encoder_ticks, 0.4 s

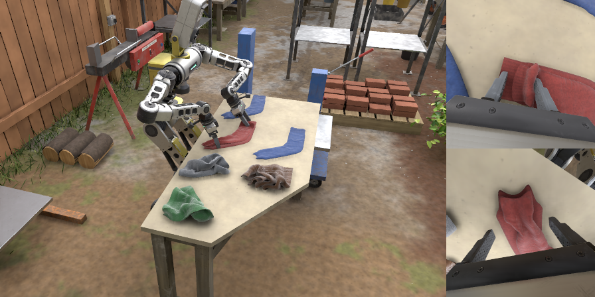R joints 73 83 -93 139 -113 62 21, 318 -251 793, 23 18 -96, -63 78 0, 105. L joints 74 16 -98 111 37 -92 104, 431 9 783, 57 5 -82, 10 -100 0, 50. Torso joints 320. Base. Camera 831 -1738 1803, -25 79 -56, 95 30 1
2876,2993,988,3625,762,2757,2283,105,2891,2226,928,3309,2468,999,3232,50,320,0,0,2048

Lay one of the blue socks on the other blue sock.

2907,3005,1022,3642,818,2796,2273,105,2895,2270,922,3347,2463,1005,3231,50,320,0,0,2048
